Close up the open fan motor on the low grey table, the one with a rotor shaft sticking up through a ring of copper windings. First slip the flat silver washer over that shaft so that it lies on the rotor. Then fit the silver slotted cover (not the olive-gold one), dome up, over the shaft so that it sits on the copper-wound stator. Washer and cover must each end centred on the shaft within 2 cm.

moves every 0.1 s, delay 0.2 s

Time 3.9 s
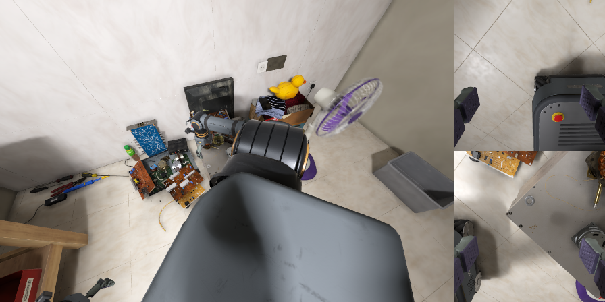C555 R470678376500600500539500592106e538601335 L394677218500600500539500592106e469626186

R500529499e500530499 L501529500e500530500
R500529499e500531499 L501529499e500530500
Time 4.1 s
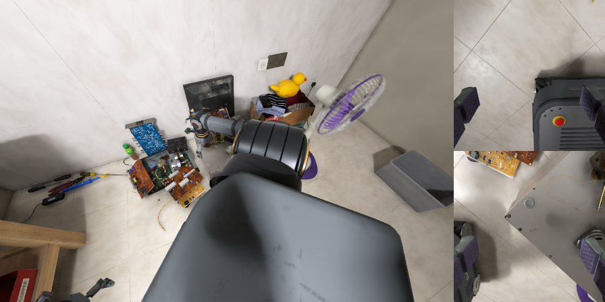C556 R469679374500600500540500592106e536603333 L391678217500600500540500592106e465627185

R500528499e500530500 L501529499e500530500
R500528500e500530500 L500529499e500530500
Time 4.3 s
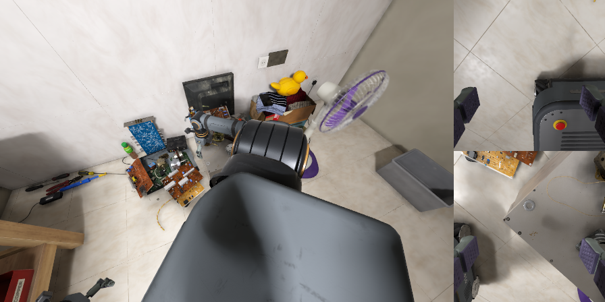C555 R468677375500600500538500593106e536600336 L394676217500600500538500593106e469625186

R501528499e500530500 L500529499e499530500
R501526499e501528501 L500526500e499530500
